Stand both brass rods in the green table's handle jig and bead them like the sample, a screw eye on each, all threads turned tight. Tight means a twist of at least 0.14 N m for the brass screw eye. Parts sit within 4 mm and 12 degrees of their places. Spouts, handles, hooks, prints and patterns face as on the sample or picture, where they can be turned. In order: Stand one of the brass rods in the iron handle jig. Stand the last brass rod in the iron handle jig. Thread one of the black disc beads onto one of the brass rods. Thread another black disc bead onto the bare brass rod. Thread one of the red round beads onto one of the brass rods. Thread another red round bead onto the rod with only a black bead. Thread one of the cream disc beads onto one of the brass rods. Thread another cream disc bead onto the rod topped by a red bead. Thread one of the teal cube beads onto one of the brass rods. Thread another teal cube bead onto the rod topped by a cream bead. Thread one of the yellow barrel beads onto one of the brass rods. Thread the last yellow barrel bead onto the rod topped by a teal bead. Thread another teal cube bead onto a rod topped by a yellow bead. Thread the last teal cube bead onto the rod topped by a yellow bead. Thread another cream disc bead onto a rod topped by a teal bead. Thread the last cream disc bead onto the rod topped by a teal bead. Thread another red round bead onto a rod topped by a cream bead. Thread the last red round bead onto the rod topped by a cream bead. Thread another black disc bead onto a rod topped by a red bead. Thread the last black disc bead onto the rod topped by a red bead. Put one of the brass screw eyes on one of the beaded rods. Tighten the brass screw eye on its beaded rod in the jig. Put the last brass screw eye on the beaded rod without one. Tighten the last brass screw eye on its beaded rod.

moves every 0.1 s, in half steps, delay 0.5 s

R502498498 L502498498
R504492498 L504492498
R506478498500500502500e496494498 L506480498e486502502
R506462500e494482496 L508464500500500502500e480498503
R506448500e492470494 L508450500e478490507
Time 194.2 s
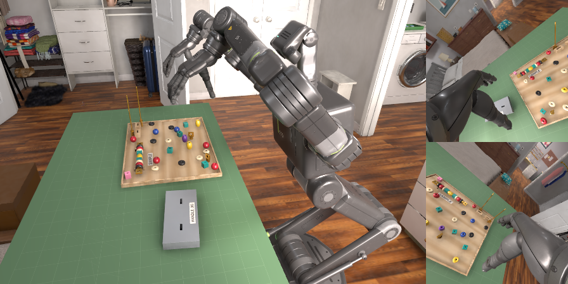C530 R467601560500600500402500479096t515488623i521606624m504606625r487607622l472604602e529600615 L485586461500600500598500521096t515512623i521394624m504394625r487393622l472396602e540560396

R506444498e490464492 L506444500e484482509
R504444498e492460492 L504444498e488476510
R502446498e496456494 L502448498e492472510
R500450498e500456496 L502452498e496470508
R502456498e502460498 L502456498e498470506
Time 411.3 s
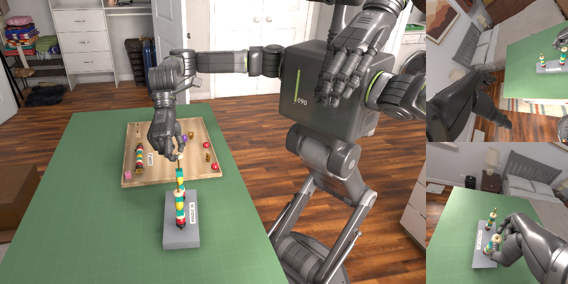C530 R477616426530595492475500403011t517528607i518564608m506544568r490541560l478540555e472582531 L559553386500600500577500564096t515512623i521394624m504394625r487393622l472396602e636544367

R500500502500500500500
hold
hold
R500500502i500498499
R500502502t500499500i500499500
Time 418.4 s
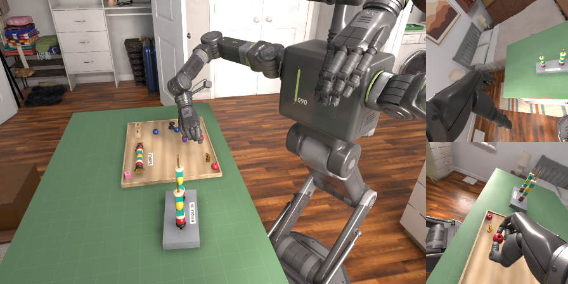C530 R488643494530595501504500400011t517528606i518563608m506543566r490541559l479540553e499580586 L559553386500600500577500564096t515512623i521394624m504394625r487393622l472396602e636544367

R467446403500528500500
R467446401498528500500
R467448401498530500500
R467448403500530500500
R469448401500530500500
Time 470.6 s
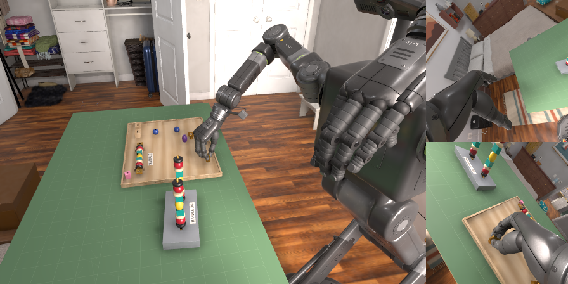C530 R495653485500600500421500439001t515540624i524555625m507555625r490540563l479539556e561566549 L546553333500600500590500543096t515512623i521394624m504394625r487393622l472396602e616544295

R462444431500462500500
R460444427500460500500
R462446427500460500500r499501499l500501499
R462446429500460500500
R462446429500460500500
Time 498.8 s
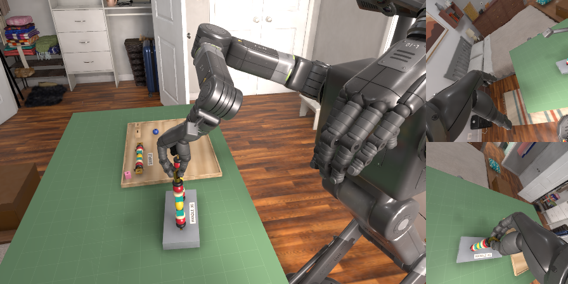C530 R478609400500600500406500534005t515536625i524556626m507556626r490542556l478542551e499552469 L546553332500600500590500543096t515512623i521394624m504394625r487393622l472396602e616543294

R500498502500388500500r500500502l500500502e512534570
R500498502498396500500r500500502
R500498500498404500500r500500502l500500502
R500500500498406498500r500500502l500500502
R500498500500404500500r500500502
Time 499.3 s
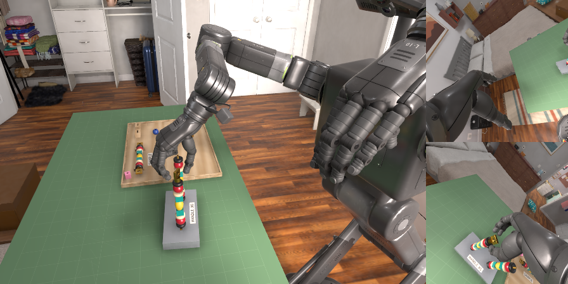C530 R479609400500600500411500454033t515523624i524571625m507571625r490540562l479540555e500555489 L546553332500600500590500543096t515512623i521394624m504394625r487393622l472396602e616543294

R500498502500400500500r500500502l501500501
R500500502500396500500l501500501
R502500502500388500500
R502500500500382500500
R502498500498378500500e479514393
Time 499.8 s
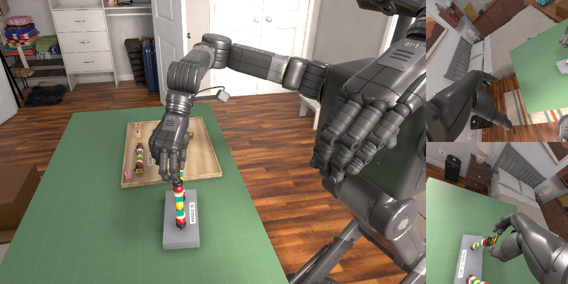C530 R479609400500600500475500403034t515522624i524571625m507572625r490540565l478539558e502563499 L546553332500600500590500543096t515512623i521394624m504394625r487393622l472396602e616543294

R502498500500378500500
R502496502500394500500
R502496502500434500500
hold
hold
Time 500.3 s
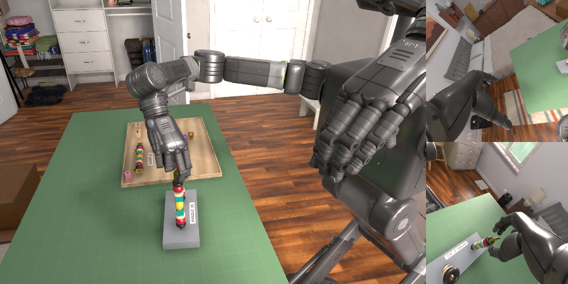C530 R479609400500600500560500420034t515522624i524571625m507572625r490540566l479539560e497572487 L545553333500600500590500543096t515512623i521394624m504394625r487393622l472396602e616543294

hold
hold
hold
Rt500504500i500496500m500496500
hold
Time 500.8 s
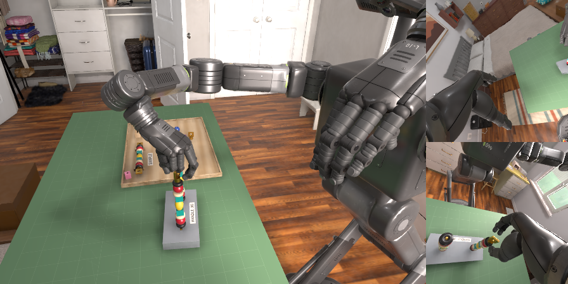C530 R479609400501600499595499467034t515522624i524571625m507572625r490540566l479539560e495573467 L546553332500600500590500543096t515512623i521394624m504394625r487393622l472396602e616543294

R502498502t500504500i500495500m500496500
Rt500504500i500495500m500496500
Ri500495500m500496500
Rt500504500i500495500m500496500
Rt500504500i500495500m500496500
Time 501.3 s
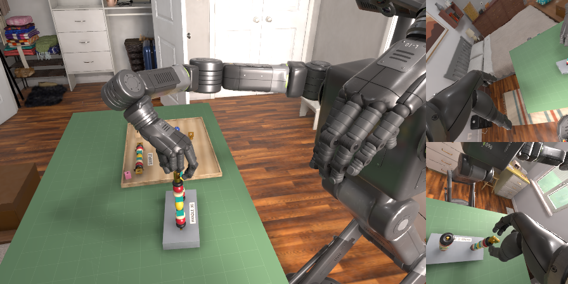C530 R478609400500600500594500467030t515524624i524569625m507570625r490540566l479539560e495573467 L545553332500600500590500543096t515512623i521394624m504394625r487393622l472396602e616543294

Rt500504500i500495500m500496500
Rt500504500i500495500m500496500
Rt500504500i500495500m500496500
Rt500504500i500495500m500496500
Rt500504500i500495500m500496500
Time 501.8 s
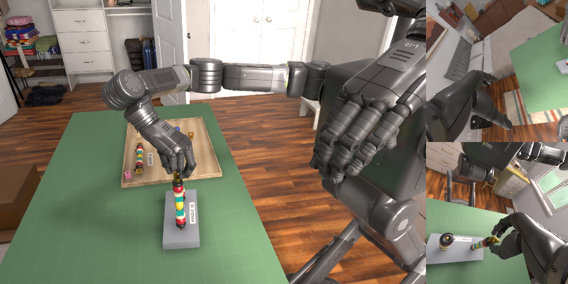C530 R479609400500600500594500467017t515530624i524562625m507563625r490540566l479539560e495573467 L545553332500600500590500543096t515512623i521394624m504394625r487393622l472396602e616543294

Rt500499500i500499500m500495500
Rt500499500m500495500
Rt500501499i499499499m500498500
Rt501510497i499494498m499499498r500500499l500500499
Rt502519494i498490497m499495497r500500497l500500497
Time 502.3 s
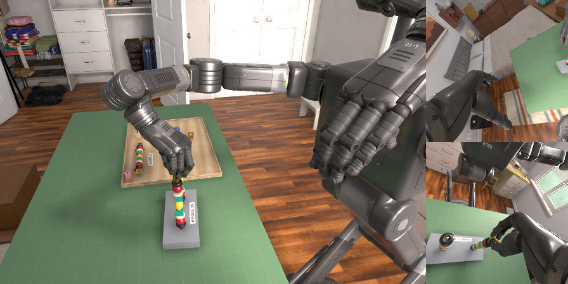C530 R479609400500600500594500467005t515535624i524555626m507557625r490540566l479539560e495573467 L545553332500600500590500543096t515512623i521394624m504394625r487393622l472396602e616543294

Rt502524491i497487495m499491495
R502498502500504500500r500500497l501500497
R502500502500512500500r500500497e500494512
R502500502500518500500r500500497l501501498
R500500504500522502500r500500497l500500498
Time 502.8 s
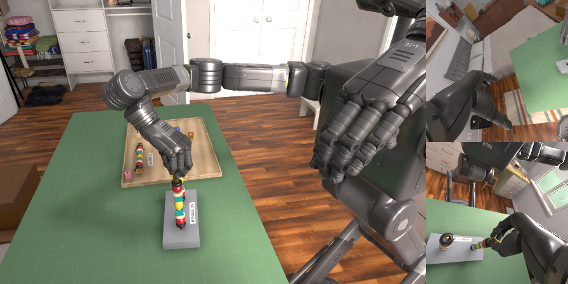C530 R479609400500600500594500467002t515536624i524553626m506553625r490540566l479539559e495573467 L545553332500600500590500543096t515512623i521394624m504394625r487393622l472396602e616543294

R502500502500536502500
R500500502500566500500t503522491r500501497l500500498
R500500502500594500500e509496592
R500500504500612500500
R502500504498618500500t504522491r499501498l500501499
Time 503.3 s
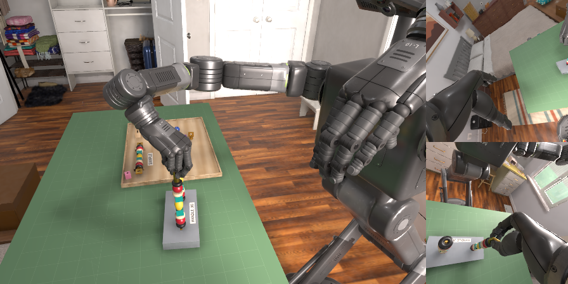C530 R479609400500600500591500459000t514537624i524552625m506553625r490540561l479540555e495572469 L546553332500600500590500543096t515512623i521394624m504394625r487393622l472396602e616543294

R502500502498612500500e525472585 Le500500500
R502500502498604500500
R500500500500600500500r500502499l500501499e521452541
R500500500498596500500
R500500500500596500500
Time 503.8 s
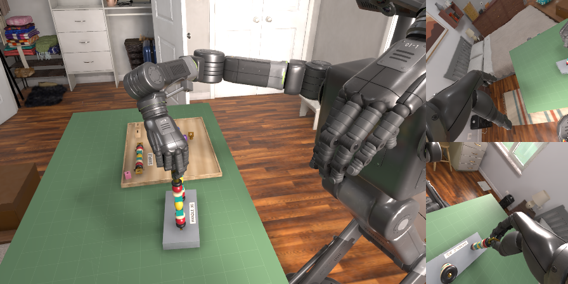C530 R478609400500600501547501412000t514537624i524552625m506553625r490541558l479540552e496571485 L546553332500600500590500543096t515512623i521394624m504394625r487393622l472396602e616543294

R500500500500596500500e507448484
R500500500500600500500
R500500500500608500500
R498500500500616500500e491458420
R498500500500622500500
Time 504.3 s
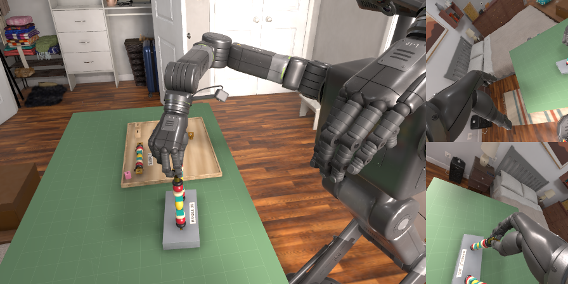C530 R479609400500600500465500406000t515537624i524552625m506553625r490543556l478542551e502563499 L546553332500600500590500543096t515512623i521394624m504394625r487393622l472396602e616543294

R498500500500622500500
R500500500500614500500e497476392
R500498502502596500500
R502498502502564500500
hold
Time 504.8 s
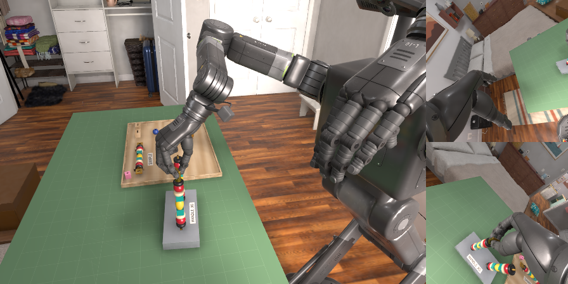C530 R478609400501600500406500466000t515537624i524552625m506553625r490543556l478542551e501552490 L546553333500600500590500543096t515512623i521394624m504394625r487393622l472396602e616543294

R502498504500508500500t505522491i496488494
hold
hold
hold
R500498500500498500500t503514495i498492497m499494497
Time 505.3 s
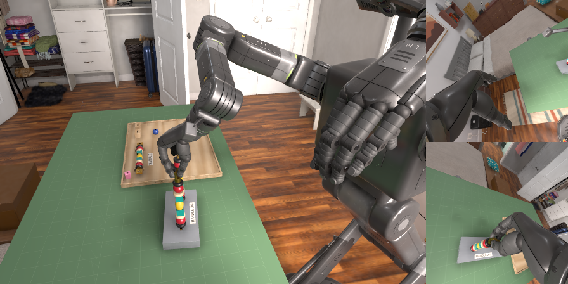C530 R478609400500600500409500541000t515537624i524552625m506553625r490543556l478542551e500547468 L546553332500600500590500543096t515512623i521394624m504394625r487393622l472396602e616543294

R500498500500494500500t501503499i500498499m500498499
R500498502500488500500t500499500i500501500m500501500
R502498504500480500500t500499500i500501500m500502500
R500498504498456500500t500499500i500502500m500502500
R500498504498428498500t500498500i500502500m500503500
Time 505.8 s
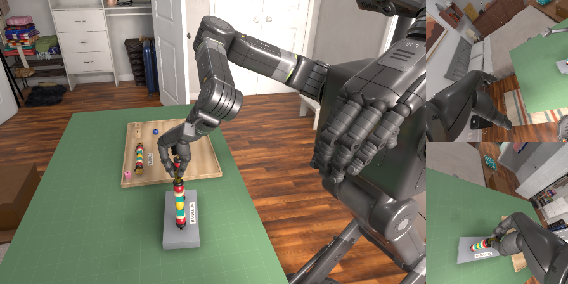C530 R478609400500600500409500542000t515537624i523552625m506553625r490543556l478542551e501547467 L546553332500600500590500543096t515512623i521394624m504394625r487393622l472396602e616543294

R500498504500402498500t500493500i500509500m500507500r500499502l500499501e503512592
R502500504500386500500t500487499i501517499m500512500r500497503l501497503
R502498502498382500500t501487500i500515500m500513501r500499505l501498505
R502500502498384500500t501494500i500508500r500499504
R500498502498392500500l500500502e510536566
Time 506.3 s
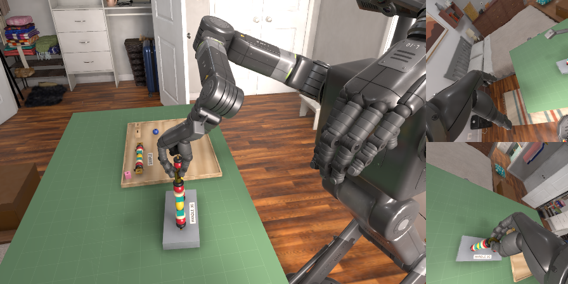C530 R478609400500600500402500521006t514535624i523555626m506556625r490543556l478542551e500547471 L546553332500600500590500543096t515512623i521394624m504394625r487393622l472396602e616543294

R500498502498400500500t500501500r500500502l500500502
R500498500498406500500r500500502
R500500500498408500500r500500502
R500500500500406500500r500500502l501500502
R500498502500402500500r500500502
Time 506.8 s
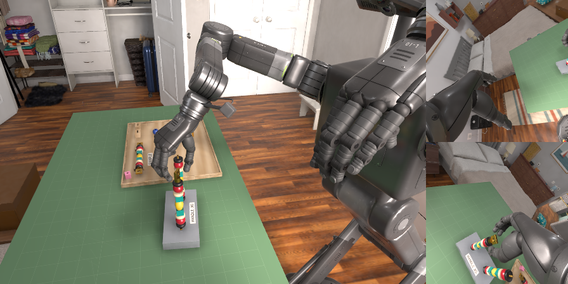C530 R479609400501600501424501435035t515522624i523572625m506571626r490541561l479539556e502554493 L546553333500600500590500543096t515512623i521394624m504394625r487393622l472396602e616543294

R502498502500394500500r500500502l500500502
R502500502498388500500l500500501
R502500500498380500500
R502500500500378500500e480510389
R502498500500376500500
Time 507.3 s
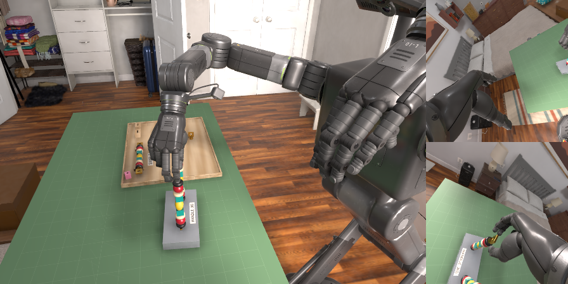C530 R478609400500600501491501400034t515522624i523572625m506571626r490541564l479539558e501563498 L546553332500600500590500543096t515512623i521394624m504394625r487393622l472396602e616543294

R502496502500390500500
R502500502500432500500
R502498502502472502500
hold
hold
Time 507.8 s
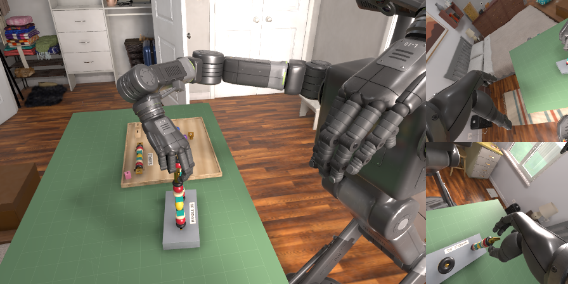C530 R479609400500600500576500435034t515522624i523572625m506571626r490541566l479539559e496571481 L545553332500600500590500543096t515512623i521394624m504394625r487393622l472396602e616543294

hold
R500500502500500500500
Rt500503500i500496500m500495500
Rt500504500i500495500m500494500
Rt500504500i500495500m500494499
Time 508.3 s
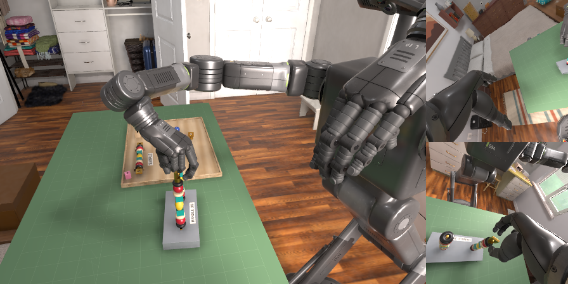C530 R479609400500600500596500471034t515522624i523572625m506571626r490541566l479539559e495571466 L546553332500600500590500543096t515512623i521394624m504394625r487393622l472396602e616543294

Rt500504500i500495500m500494499
Ri500495500m500495500
Rt500503500i500495500m500496500
Rt500504500i500495500m500496500
Ri500495500m500495500
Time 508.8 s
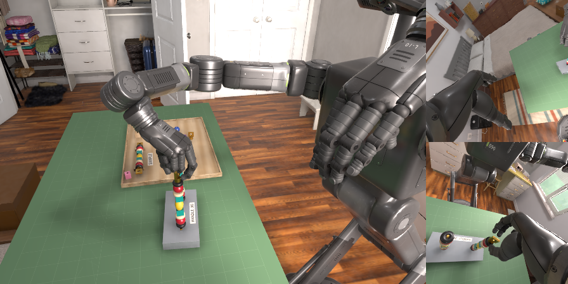C530 R479609400500600500596500471027t515525624i523568625m506566626r490541566l479539559e495571466 L545553332500600500590500543096t515512623i521394624m504394625r487393622l472396602e616543294

Rt499504500i500495500
Rt499504500i500494500m500495500
Rt500504500i500494500m500495500
Rt500504500i500494500m500495500
Rt500501500i500497500m500499500
